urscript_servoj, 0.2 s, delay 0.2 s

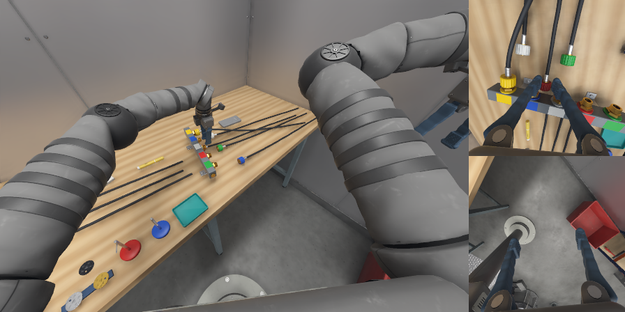R joints 106 -10 73 107 23 129 31, 351 -531 310, 0 0 -100, 0 -100 0, 124. L joints 93 3 -111 42 -106 90 -53, 718 70 74, 13 6 -99, -90 -41 -14, 23. Camera 100 -8 578, 69 -7 -72, -10 -99 0
servoj([1.8455, -0.1668, 1.2823, 1.8671, 0.3956, 2.2539, 0.5490]) # right
rq_move(0) # right
servoj([1.6313, 0.0467, -1.9425, 0.7408, -1.8447, 1.5622, -0.9236]) # left
rq_move(208) # left

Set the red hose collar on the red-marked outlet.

servoj([1.8463, -0.1661, 1.2830, 1.8664, 0.3949, 2.2543, 0.5488]) # right
servoj([1.5245, -0.0185, -1.9439, 0.5780, -1.8406, 1.4987, -0.9759]) # left
